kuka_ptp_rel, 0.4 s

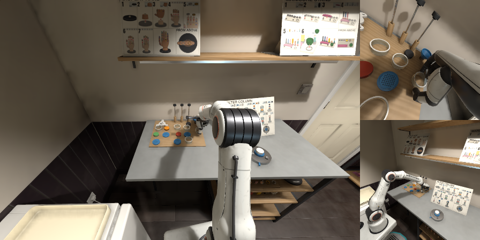R joints 12 26 95 -11 24 1, 747 -134 922, 1 -1 -100, 97 -26 1, 39, tips 21 25 168, 21 108 169, 9 62 105, -14 57 94, -30 56 85. Torso joints 469. Base. Camera 29 141 1553, 81 -14 -57, -17 -99 0

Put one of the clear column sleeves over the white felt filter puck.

PTP_REL {A1 0.06, A2 0.14, A3 0.01, A4 0.11, A5 -0.16, A6 -0.07}
GRIP(31.4)
SET_thumb({thumb_x 1.5, thumb_y 5.4, thumb_z -9.5})
SET_index({index_x 1.7, index_y -5.8, index_z -9.8})
